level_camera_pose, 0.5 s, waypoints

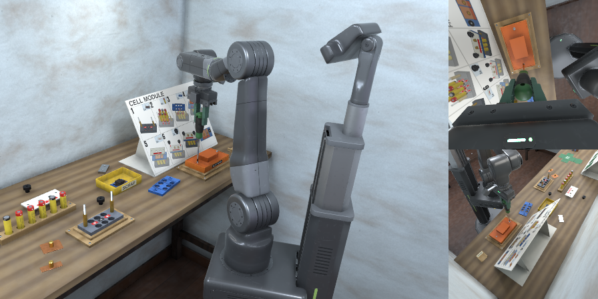R -42 553 1464, 0 100 0, 72 0 -69, 31. Base. Camera 1587, 3 41 91, 100 -8 0
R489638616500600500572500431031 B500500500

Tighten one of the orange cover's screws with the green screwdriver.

R490639615500600500478500403022
